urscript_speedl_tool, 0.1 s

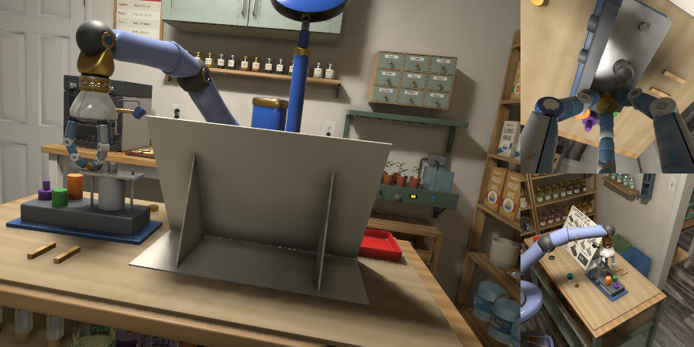R -345 158 772, -1 100 0, -23 0 -97, 21, tips 0 -19 147, 16 10 146, -16 9 146. Base. Camera 313, 2 18 98, 99 -11 0

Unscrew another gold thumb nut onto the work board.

speedl(in_tool([0.001, 0.006, 0.008, -0.03, 0.01, -2.30]), a=5)
rq_move(244)
set_thumb([0.000, 0.000, 0.000])
set_index([0.010, 0.001, 0.000])
set_middle([0.000, 0.000, 0.000])
set_base([0.000, 0.000, 0.00])
